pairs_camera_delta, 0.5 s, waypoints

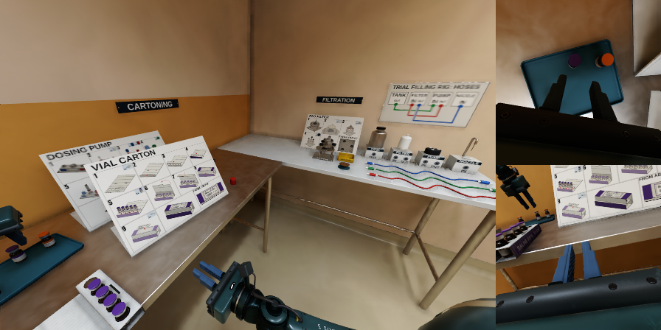R -129 286 450, -86 -22 45, 50 -36 79, 14. L -626 210 429, -28 71 65, 72 -30 63, 37. Base. Camera 459, 0 -91 -41

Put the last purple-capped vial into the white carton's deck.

R: position x=+0 y=+0 z=+0 | L: position x=-23 y=-2 z=+6 rotation rx=+0.0 ry=+0.8 rz=+0.4 | base forward=+0 left=+0 turn_left=+0.0
